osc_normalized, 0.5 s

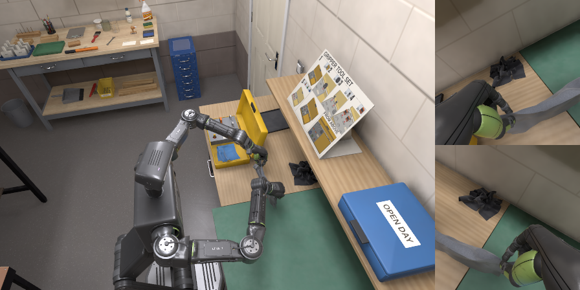R 571 73 139, -2 22 -97, 100 4 -1, 0, tips 16 41 122, 17 54 123, 7 45 63, -10 43 56, -22 42 51. L 561 264 141, 1 -22 -97, -100 -3 0, 0, tips 15 -41 123, 16 -56 124, 7 -44 65, -10 -42 58, -21 -41 52. Base. Camera 207 -699 1397, 8 68 -73, 98 -18 -6

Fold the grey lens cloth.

[-0.008, 0.011, 0.054, 0.000, 0.000, 0.000, 1.00, 0.000, 0.000, 0.000, 0.000, 0.000, 0.000, 0.000, 0.000, 0.000, 0.000, 0.000, 0.000, 0.000, 0.000, 0.000, -0.005, 0.008, 0.056, 0.000, 0.000, 0.000, 1.00, 0.000, 0.000, 0.000, 0.000, 0.000, 0.000, 0.000, 0.000, 0.000, 0.000, 0.000, 0.000, 0.000, 0.000, 0.000, 0.000, 0.000, 0.000]
